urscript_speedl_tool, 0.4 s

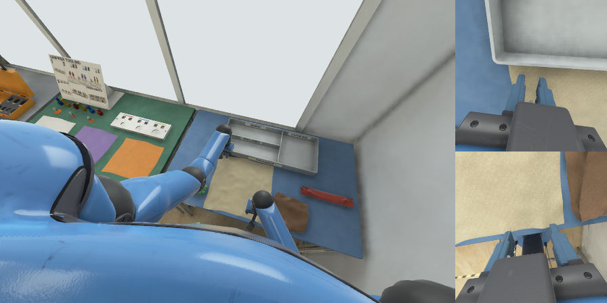R 130 859 168, 1 100 0, 96 -1 -29, 60. L -16 882 504, 1 100 1, 92 0 -40, 21. Base. Camera 932, 0 86 51, 100 0 0

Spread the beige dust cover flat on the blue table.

speedl(in_tool([0.001, -0.092, -0.011, 0.00, 0.00, 0.00]), a=5) # right
rq_move(107) # right
speedl(in_tool([0.020, 0.135, -0.034, 0.01, -0.01, -0.11]), a=5) # left
rq_move(148) # left
set_base([0.000, 0.000, 0.000])
